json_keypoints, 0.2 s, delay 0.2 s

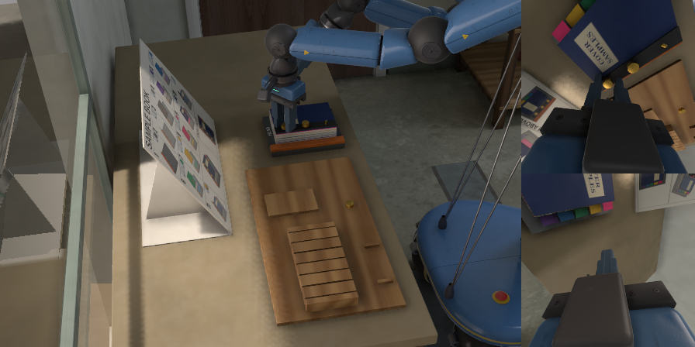R 603 -168 109, 64 6 -76, 77 0 64, 0. L 666 9 73, -1 0 -100, -66 75 0, 25. Base. Camera 877 1413 1109, -8 -76 -64, -99 14 -5
{"right": {"points": [525.7, -174.7, 200.6, 595.2, -168.0, 102.5, 610.5, -168.0, 115.4]}, "left": {"points": [666.5, 9.5, 193.1, 651.0, 25.8, 73.1, 680.7, -7.8, 73.1]}, "base": [0.0, 0.0, 0.000]}

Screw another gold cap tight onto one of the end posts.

{"right": {"points": [525.8, -174.7, 200.3, 595.3, -168.0, 102.1, 610.6, -168.0, 115.0]}, "left": {"points": [664.8, 9.0, 199.9, 650.1, 26.4, 79.9, 679.9, -7.1, 79.8]}, "base": [0.0, -0.1, 0.000]}
